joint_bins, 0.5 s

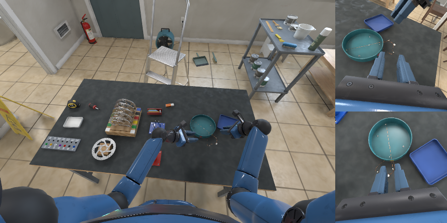R joints 26 8 96 31 -92 113, 532 -308 934, 39 38 -84, 71 -71 0, 20. L joints -26 3 92 47 -58 121, 479 -128 945, 26 -81 -53, -95 -31 0, 30. Torso joints 769. Base. Camera 104 3 1686, 59 2 -81, 4 -100 0

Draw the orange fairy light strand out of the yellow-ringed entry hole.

128 128 128 128 128 128 53 128 128 127 128 128 128 82 92 128 128 128
